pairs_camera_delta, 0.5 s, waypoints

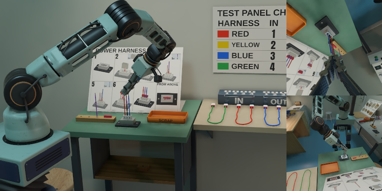R -68 -22 1928, -52 62 58, -56 27 -78, 2. Base. Camera 699, -5 -95 -30

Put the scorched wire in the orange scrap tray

position x=-1 y=-24 z=-7 grip=-2 | base forward=+0 left=+0 turn_left=+0.0
